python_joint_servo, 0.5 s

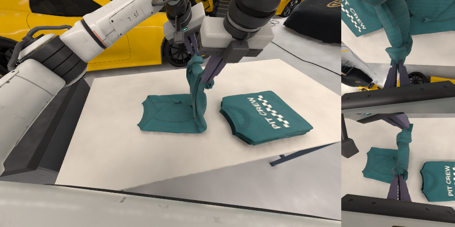R joints 118 32 -93 108 97 -84 70, 470 -77 287, 36 10 -93, 14 -99 -5, 3. L joints 91 9 -68 66 -111 73 62, 669 -44 285, 52 -37 -77, 0 90 -43, 8. Torso joints 341. Base. Head 6 52. Camera 145 7 504, 62 6 -78, 10 -100 0
right.servo_j([2.066, 0.558, -1.615, 1.890, 1.699, -1.464, 1.214])
right.gripper.move(0.003)
left.servo_j([1.597, 0.161, -1.191, 1.150, -1.942, 1.278, 1.089])
left.gripper.move(0.008)
torso.move(0.341)
base.move(0.000, 0.000, 0.000)
head.move(0.099, 0.901)

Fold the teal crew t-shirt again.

right.servo_j([2.080, 0.656, -1.617, 1.966, 1.694, -1.495, 1.268])
left.servo_j([1.612, 0.036, -1.193, 1.028, -1.924, 1.246, 1.029])
left.gripper.move(0.006)
base.move(0.000, 0.000, 0.066)
